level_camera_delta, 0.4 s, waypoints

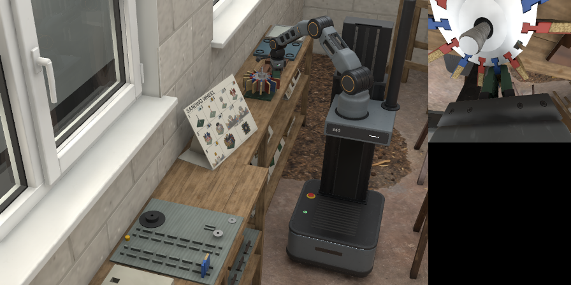R 335 1331 2823, -1 100 0, -12 0 99, 9. Base. Camera 1437, 0 53 85, 100 0 0

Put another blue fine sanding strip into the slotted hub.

R500503499500501500515 B500500500
